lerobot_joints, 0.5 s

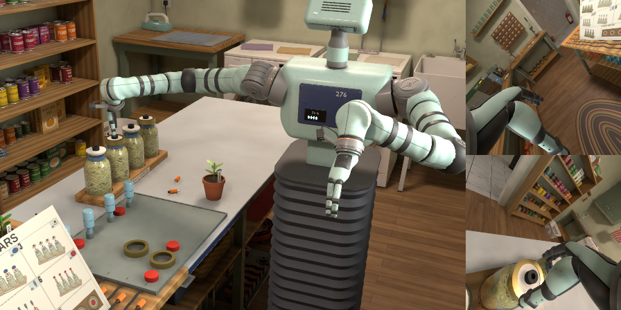R joints -37 71 44 81 97 -138 158, 85 -760 216, -3 4 -100, -81 -58 0, 75, tips 15 -3 105, 18 85 105, 3 85 106. L joints 71 39 -42 98 85 -118 96, 554 109 323, 0 0 -100, -100 0 0, 81, tips 13 10 103, 18 -89 104, 3 -90 105. Torso joints 313. Base. Camera 1678 261 901, -87 -31 -39, -34 94 2
{"right_j1.pos": -36.9, "right_j2.pos": 71.4, "right_j3.pos": 43.9, "right_j4.pos": 80.8, "right_j5.pos": 96.7, "right_j6.pos": -138.5, "right_j7.pos": 158.3, "right_grip.pos": 93, "right_thumb_x.pos": 15.3, "right_thumb_y.pos": -2.6, "right_thumb_z.pos": 104.9, "right_index_x.pos": 17.8, "right_index_y.pos": 84.8, "right_index_z.pos": 105.4, "right_middle_x.pos": 2.9, "right_middle_y.pos": 84.7, "right_middle_z.pos": 105.6, "left_j1.pos": 70.6, "left_j2.pos": 39.1, "left_j3.pos": -41.5, "left_j4.pos": 97.7, "left_j5.pos": 85.0, "left_j6.pos": -117.8, "left_j7.pos": 95.6, "left_grip.pos": 100, "left_thumb_x.pos": 12.7, "left_thumb_y.pos": 10.3, "left_thumb_z.pos": 103.3, "left_index_x.pos": 17.8, "left_index_y.pos": -89.0, "left_index_z.pos": 104.3, "left_middle_x.pos": 3.5, "left_middle_y.pos": -89.5, "left_middle_z.pos": 105.2, "t1.pos": 313.4, "forward.pos": 0.0, "left.pos": 0.0, "turn_left.pos": 0.0}

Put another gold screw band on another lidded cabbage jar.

{"right_j1.pos": -41.4, "right_j2.pos": 74.5, "right_j3.pos": 45.8, "right_j4.pos": 80.9, "right_j5.pos": 100.7, "right_j6.pos": -137.5, "right_j7.pos": 158.8, "right_grip.pos": 100, "right_thumb_x.pos": 12.7, "right_thumb_y.pos": -9.6, "right_thumb_z.pos": 103.5, "right_index_x.pos": 17.8, "right_index_y.pos": 87.5, "right_index_z.pos": 104.6, "right_middle_x.pos": 3.0, "right_middle_y.pos": 89.2, "right_middle_z.pos": 105.5, "left_j1.pos": 70.8, "left_j2.pos": 39.2, "left_j3.pos": -41.5, "left_j4.pos": 97.8, "left_j5.pos": 85.3, "left_j6.pos": -118.0, "left_j7.pos": 95.8, "left_grip.pos": 100, "left_thumb_x.pos": 12.7, "left_thumb_y.pos": 10.3, "left_thumb_z.pos": 103.3, "left_index_x.pos": 17.8, "left_index_y.pos": -89.0, "left_index_z.pos": 104.3, "left_middle_x.pos": 3.5, "left_middle_y.pos": -89.5, "left_middle_z.pos": 105.2, "t1.pos": 311.8, "forward.pos": 0.1, "left.pos": 0.0, "turn_left.pos": 0.0}
